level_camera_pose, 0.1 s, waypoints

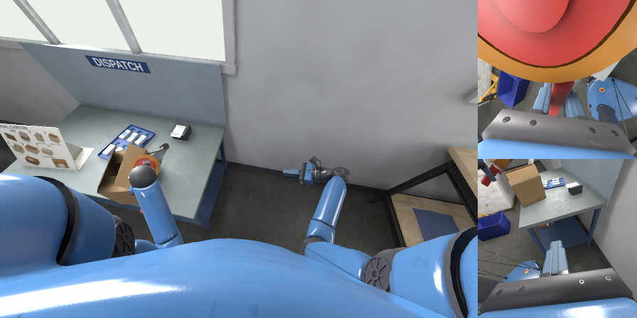R 234 693 365, -82 48 31, 35 0 94, 0. L -394 667 239, -39 92 5, 92 39 3, 26. Base. Camera 975, 0 84 54, 100 0 0
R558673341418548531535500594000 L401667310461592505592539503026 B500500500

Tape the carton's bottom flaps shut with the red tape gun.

R559674342418548531535500594000 L402667311461592505592539503000 B497508500
